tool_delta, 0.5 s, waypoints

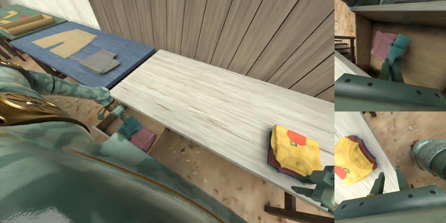R 432 432 5, 7 99 12, -73 13 -67, 32. L -249 611 332, 45 85 -29, -71 53 46, 9. Base. Head 32 56. Camera 1374, 0 83 56, 100 0 0

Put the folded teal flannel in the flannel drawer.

R500500500 L500567504484500500498
